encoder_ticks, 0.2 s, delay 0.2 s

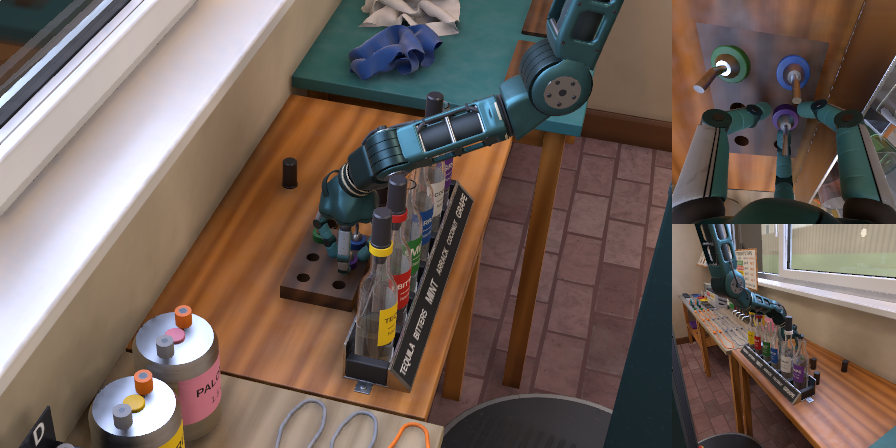R joints -31 5 63 -39 -43 -115, 400 140 42, 0 0 -100, -98 18 0, 35, tips 0 -26 152, 23 14 152, -21 12 153. Torso joints 825. Base. Camera -208 1405 1174, 36 -71 -60, -88 -46 3
1692,2102,2769,1607,1558,739,35,0,-26,152,23,14,152,-21,12,153,825,0,0,2048

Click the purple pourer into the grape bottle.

1691,2102,2767,1604,1560,742,14,0,-18,152,22,12,153,-18,11,152,825,0,0,2048
